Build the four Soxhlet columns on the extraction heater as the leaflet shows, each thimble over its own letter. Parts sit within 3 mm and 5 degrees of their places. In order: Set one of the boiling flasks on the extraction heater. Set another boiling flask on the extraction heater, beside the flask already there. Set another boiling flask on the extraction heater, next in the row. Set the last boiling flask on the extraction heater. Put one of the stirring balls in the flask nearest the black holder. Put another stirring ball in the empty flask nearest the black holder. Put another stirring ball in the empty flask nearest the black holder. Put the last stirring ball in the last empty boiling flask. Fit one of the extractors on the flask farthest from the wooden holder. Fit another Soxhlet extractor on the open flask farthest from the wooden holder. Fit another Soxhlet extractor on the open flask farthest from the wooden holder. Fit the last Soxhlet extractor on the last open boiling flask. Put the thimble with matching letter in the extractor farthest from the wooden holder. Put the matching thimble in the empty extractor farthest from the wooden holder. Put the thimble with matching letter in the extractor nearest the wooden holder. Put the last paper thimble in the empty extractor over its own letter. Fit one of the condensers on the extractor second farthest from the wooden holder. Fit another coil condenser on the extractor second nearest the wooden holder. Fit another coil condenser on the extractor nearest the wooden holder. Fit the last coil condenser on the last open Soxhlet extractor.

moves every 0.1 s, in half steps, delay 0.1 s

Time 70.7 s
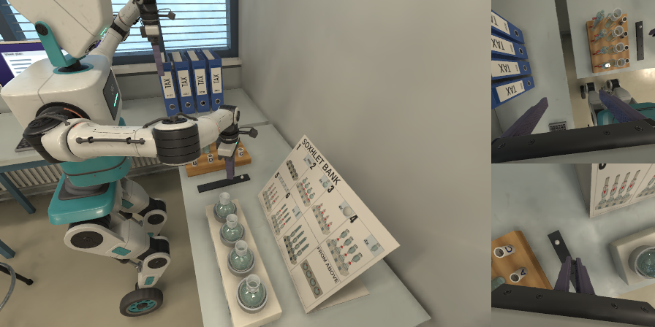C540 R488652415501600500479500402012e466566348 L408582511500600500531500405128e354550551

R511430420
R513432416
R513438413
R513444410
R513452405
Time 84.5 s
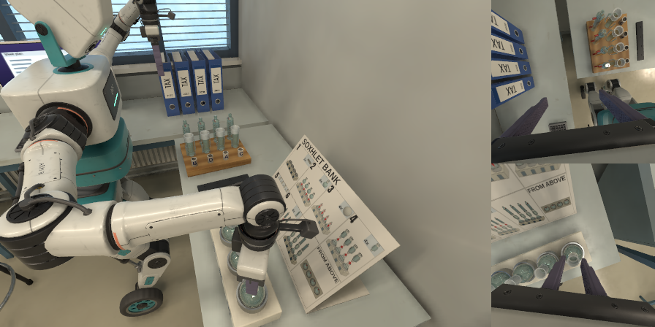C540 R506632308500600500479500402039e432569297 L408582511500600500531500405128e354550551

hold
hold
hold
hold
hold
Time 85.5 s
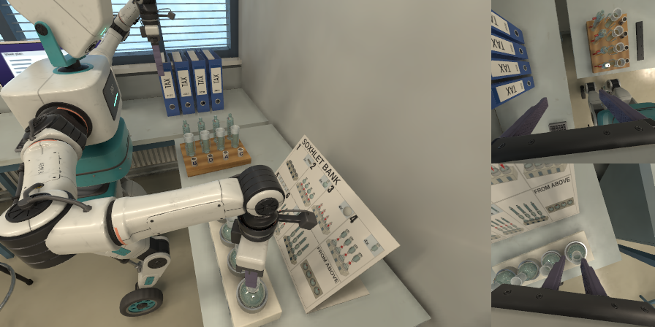C540 R506629312500600500479500402039e432568298 L408582511500600500531500405128e354550551

R490494600500484497500
R490498606500478494500e516484513
R488498607499476493500
R488496607502476493500
R488498607502474493500
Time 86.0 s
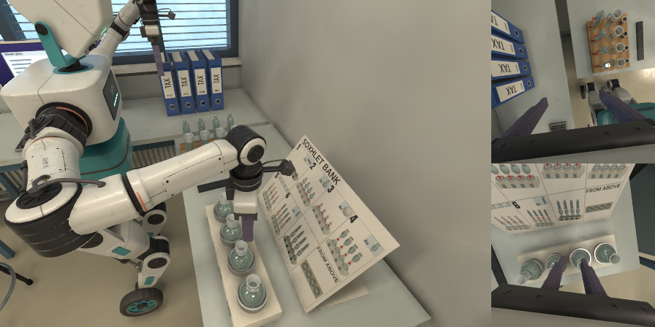C540 R503628340506600499497499400039e435566300 L408582511500600500531500405128e354550551

R490496608502474493523
R490496608502474493500
R490498608502474493500
R488496607502474493500e536478543
R488496607503474495500e537478547
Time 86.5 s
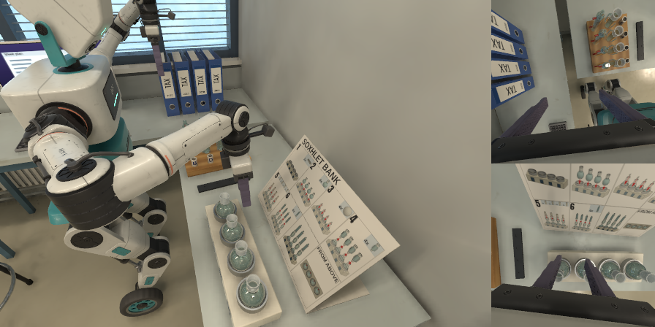C540 R501627369512599502521499402062e444562308 L408582511500600500531500405128e354550551

R490496608505474493500e537478553
R490498608505476493500e537484555
R490496608505476493500e536486561
R490496608505474493500
R490496608505474493500
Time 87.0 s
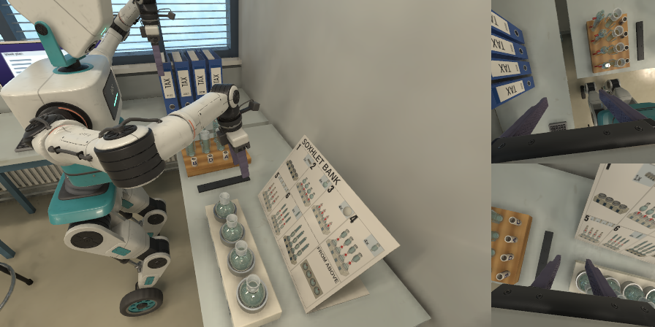C540 R498626399517598508543500410062e455556323 L408582511500600500531500405128e354550551

R488496610505474493500
R488496610505474493500
R491496610508474494500
R488498610508474494500e518498574
R488496610506474495500e514494578
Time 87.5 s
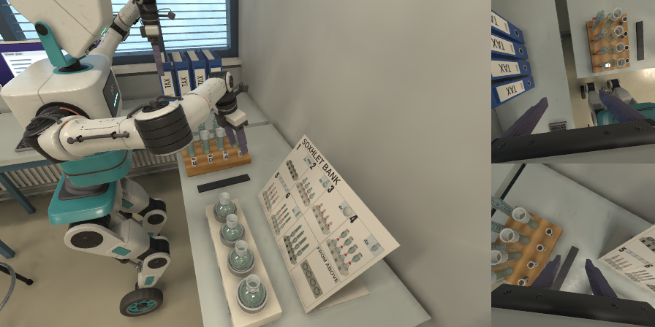C540 R496625429520597516564500423062e463555343 L408582511500600500531500405128e354550551

R488496610506474495500
R488496610508474494500
R490496608508474494500
R490496608507476496500
R489500604507480496500
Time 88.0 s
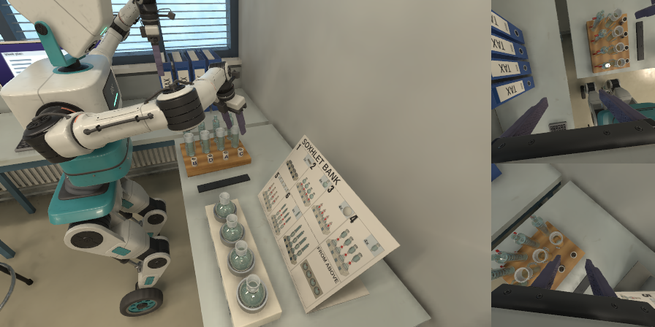C540 R493624459519595526581500441062e466556365 L408582511500600500531500405128e354549551

R490502593505484496500
R493510566503490497500
R497516539503496497500
R500512516
hold
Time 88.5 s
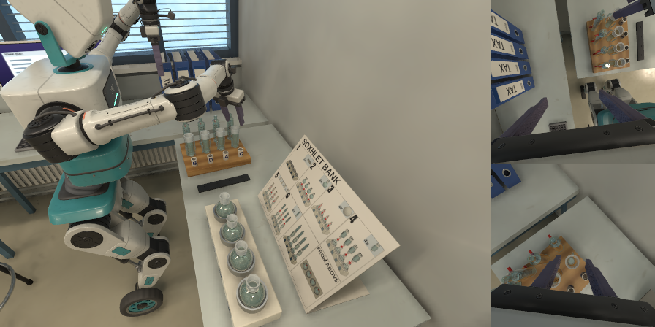C540 R491626477518594531587500450062e464560383 L408582511500600500531500405128e354549551

hold
hold
hold
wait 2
R502514499
R503528500
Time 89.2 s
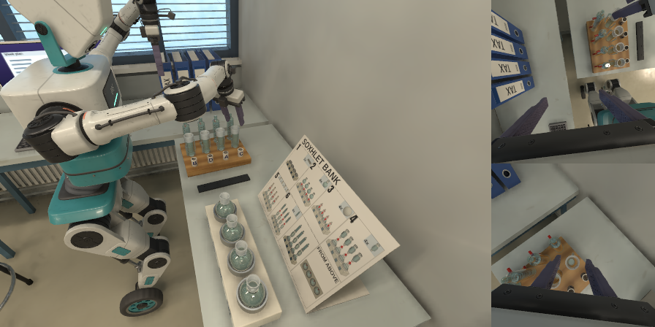C540 R491626477518593531587500450062e464560383 L408582511500600500531500405128e354550551

R500542500
R500546500
R500536500
R500524500
R500512500
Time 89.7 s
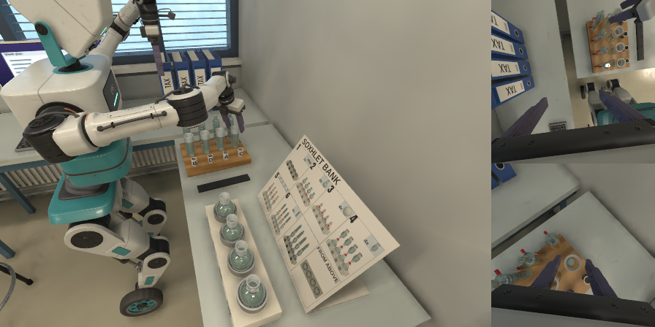C540 R491637477518593531587500450062e465565383 L408582511500600500531500405128e354550551

hold
hold
R500500500500500500460
R500500500500500500460
R500500500500500500460
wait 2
R500500500500500500460
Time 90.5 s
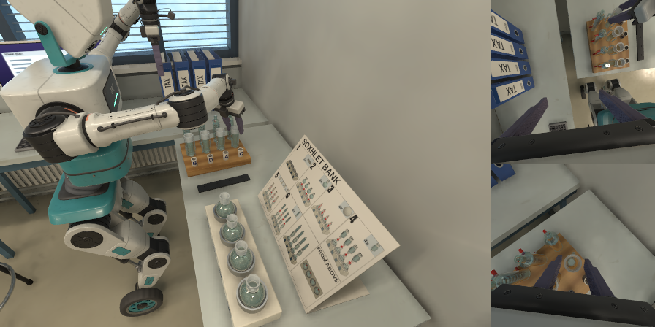C540 R491638477518593531587500450044e465566383 L408582511500600500531500405128e354550551

R500500500500500500490
R500500500500500500490
R500500500500500500490
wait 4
R500484500
R500464497
R502442493500502500500
R506430482500506500500
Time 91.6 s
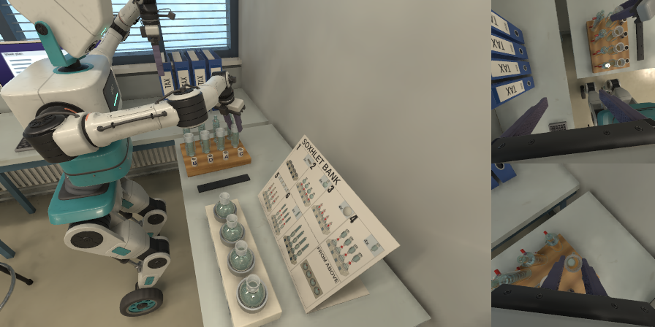C540 R491634477518593531587500450040e465564383 L408582511500600500531500405128e354550551

R516430457500518500500e497450466
R523438431500530503500e500454448
R527450417498536501500e499462438
R528462413500536500500
R529472410500538500500
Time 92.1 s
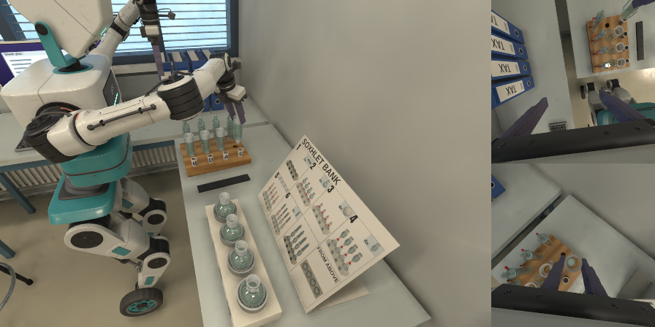C540 R496617464524593527575500434040e464553372 L408582511500600500531500405128e354550551

R529476410498538501500
R527482409498538501500
R526484407498538501500
R525484406498540501500
R523484407500540500500
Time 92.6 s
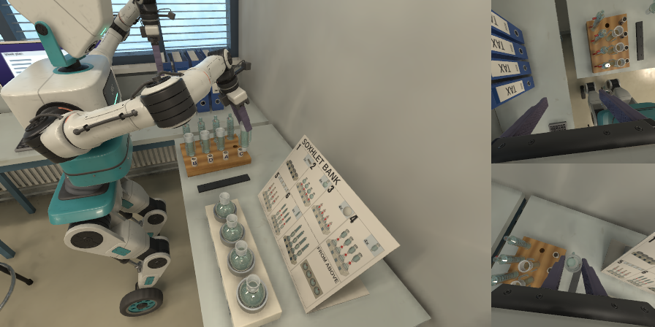C540 R503611439532593517547501412040e463548354 L408582511500600500531500405128e354550551

R522488405499538498500e483486446
R522488405497538500500
R519488405498538501500
R516490405498538501500
R515490403500538500500
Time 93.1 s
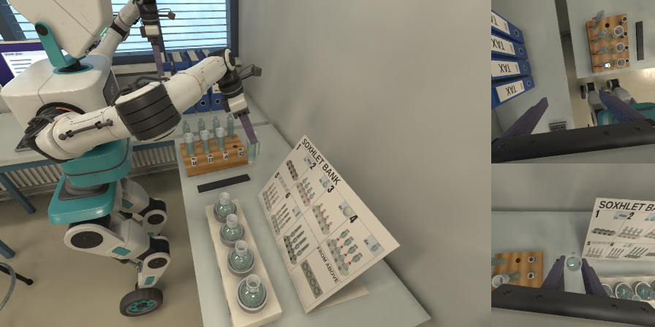C540 R508607413536593505512500401040e458546339 L408582511500600500531500405128e354550551

R514490402500538500500
R511490404498538501500e478498456
R508490404498538501500e478500458
R507490403499540498500e477504457
R504492402499540498500e476506460
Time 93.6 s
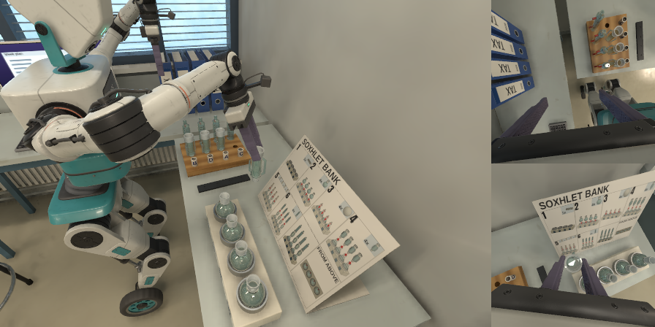C540 R512605383534593491472501404040e451547323 L408582511500600500531500405128e354550551

R504490402498538501500e478510461
R501490402498538501500e476510463
R498492402500538500500e475508464
R497492403500538500500
R497492403498538501500
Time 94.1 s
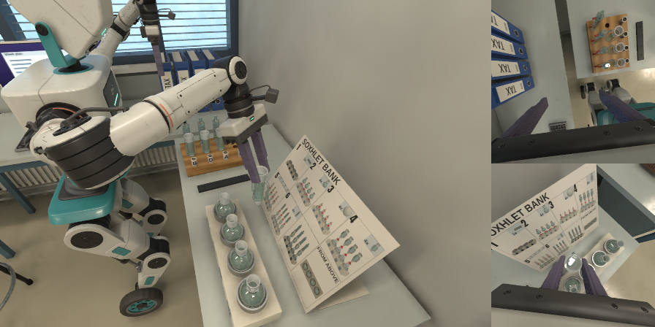C540 R512603359529593480442501418040e445549315 L408582511500600500531500405128e354550551

R494492403497538500500
R491492403497538500500
R491492403500540500500
R491492403500540500500
R491492403497538500500
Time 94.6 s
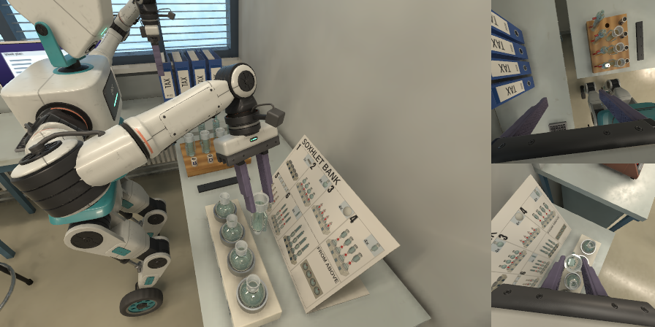C540 R509601333520594471417500444040e439554306 L408582511500600500531500405128e354550551

R489492404497532500500
R489496410500526500500e478510480
R491508431500516500500
R496516461
R498512486497502500500
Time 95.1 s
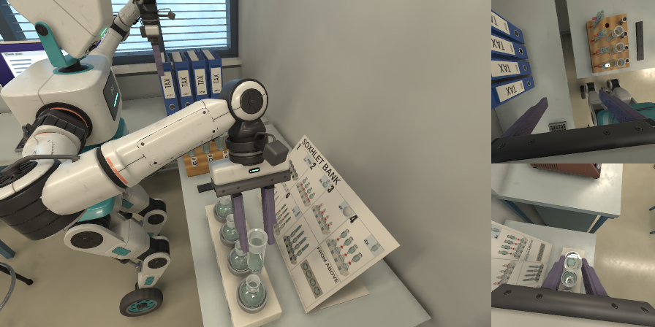C540 R506601308511594467405500469040e433558300 L408582511500600500531500405128e354550551

R499504496
hold
hold
hold
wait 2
R498510501
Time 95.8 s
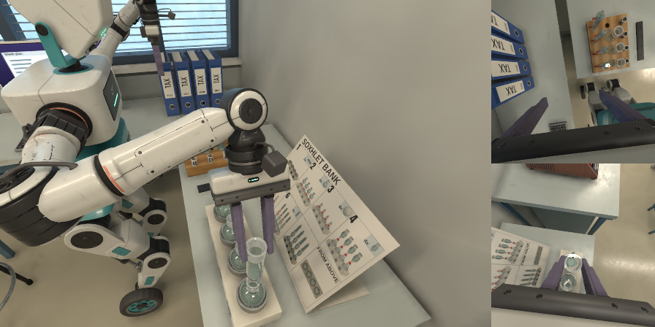C540 R506602307511593466405500470040e433559300 L408582511500600500531500405128e354550551

R497522500
R499534498
R500538497
R500532500
R500524500
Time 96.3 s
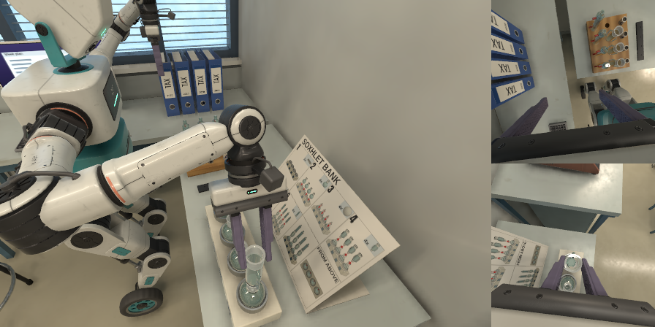C540 R506609306511593466405500470040e432561299 L408582511500600500531500405128e354550551

R500512500
R500504500
hold
hold
R500502500500500500522
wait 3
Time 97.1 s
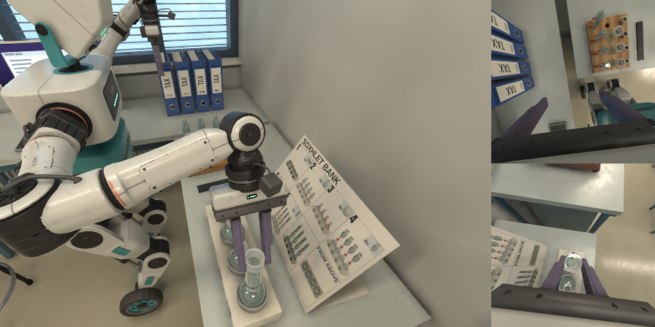C540 R506611306511593465405500470040e432562298 L408582511500600500531500405128e354550551

hold
hold
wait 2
R500482506
R497464515
R492460543500494500500
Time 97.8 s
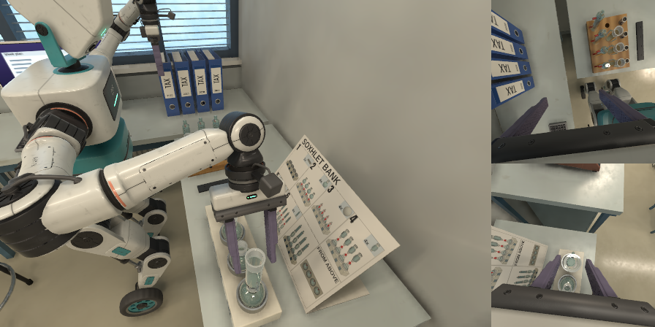C540 R506610307511593466405500470062e432562299 L408582511500600500531500405128e354550551

R486466570501486502500
R483480585501476502500e505480509
R481494589503466500500
R483502588503462500500
R483506588503462503500
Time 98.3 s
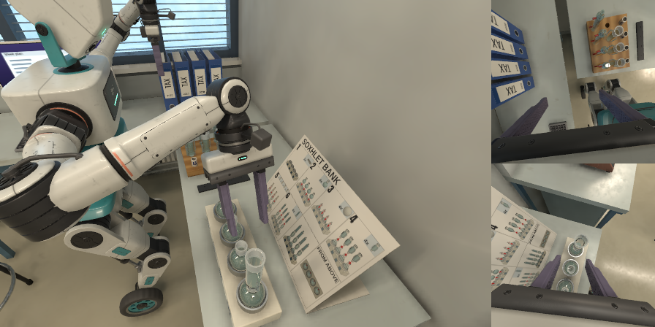C540 R502603325517594469412500453062e434558301 L408582511500600500531500405128e354550551

R483508588503464503500
R484508587503464503500
R484508587503462503500e514482517
R483510585504462502500e513480518
R482510586503462500500
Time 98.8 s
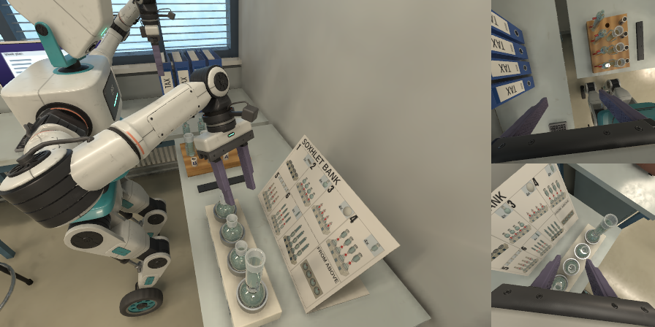C540 R498605349524594477433499426062e438554305 L408582511500600500531500405128e354550551

R482512586501462502500
R483514585503462503500
R483514585503464503500
R483512585503462503500
R483512588501462502500e524482537
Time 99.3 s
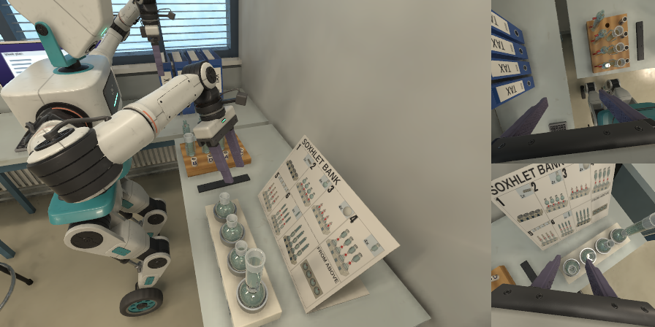C540 R494608372529595488463500407062e444550312 L408582511500600500531500405128e354550551

R483514588501462502500e524480540
R483512585501462502500
R483512585503462503500
R482514586503464503500
R482514586501464502500
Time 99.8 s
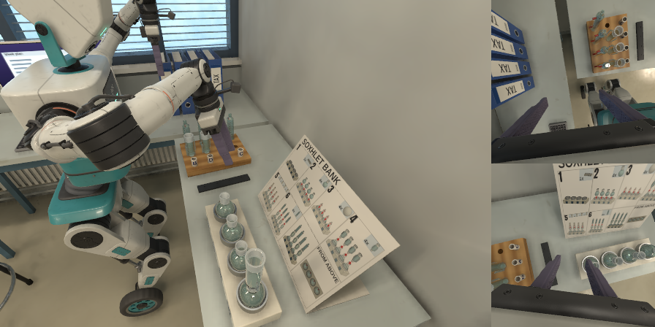C540 R489612396530595499499499400062e451546324 L408582511500600500531500405128e354550551

R483514585501462502500
R483514585501462502500
R483514585500462503500e521496558
R482512586500462503500e519496563
R482512586501462502500e518502561
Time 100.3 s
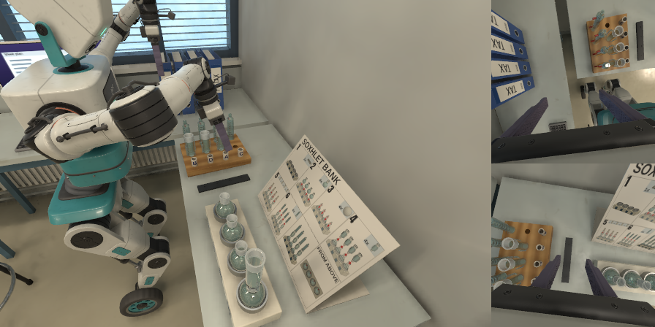C540 R484616422526596509537499407062e459545343 L408582511500600500531500405128e354550551

R482512586501464502500
R483514585501464502500
R483512585500462500500
R482512584500462500500
R480512585498462501500
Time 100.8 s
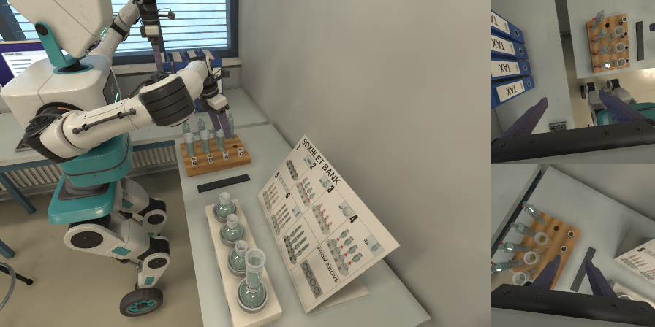C540 R480619443520597516564500423062e463548358 L408582511500600500531500405128e354550551

R482514586501464502500
R482516586501468502500
R483518582500474500500
R488522560500484500500
R493524535502492499500
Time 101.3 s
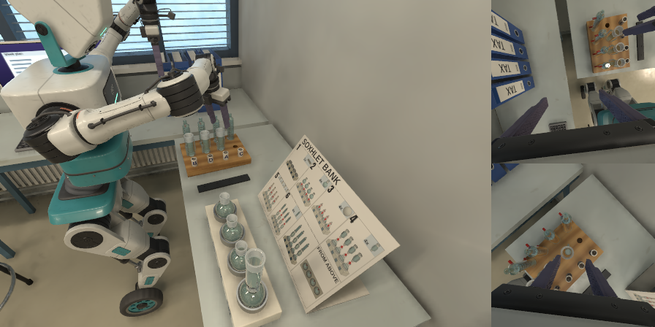C540 R475623466512597520585500447062e463553378 L408582511500600500531500405128e354550551

R499516514
hold
hold
hold
hold
R500500500
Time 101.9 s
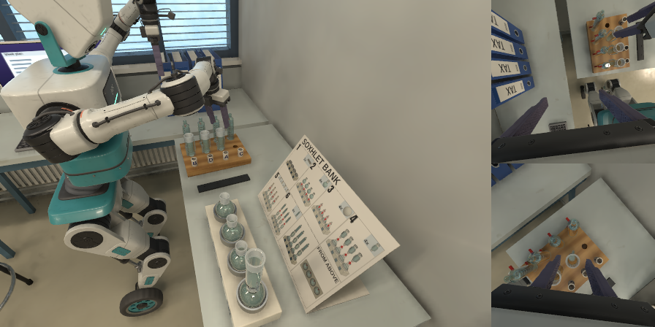C540 R474627471512597521587500450062e463555382 L408582511500600500531500405128e354550551

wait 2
R500514500
R500528500
R500540500
R500544500
R500538500
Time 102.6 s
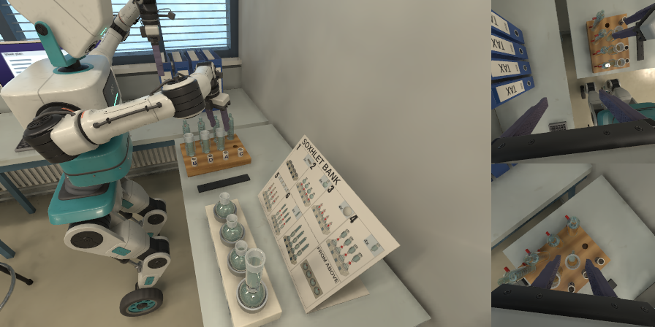C540 R474632471512597521587500450062e464558382 L408582511500600500531500405128e354550551

R500526500
R498512501e498496501
Re498494501
hold
R502500499500500500460
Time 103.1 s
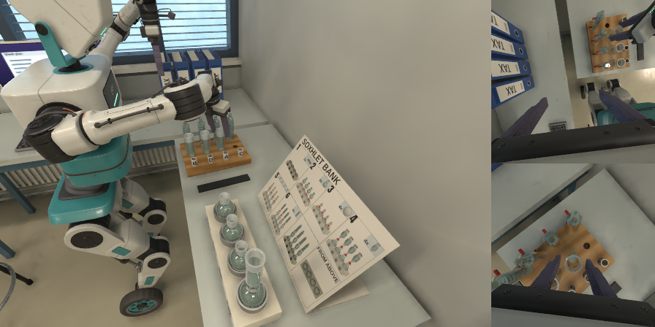C540 R474638471512597521587500450062e464560383 L408582511500600500531500405128e354550551

R502500499500500500460
R500500500500500500460
hold
hold
hold
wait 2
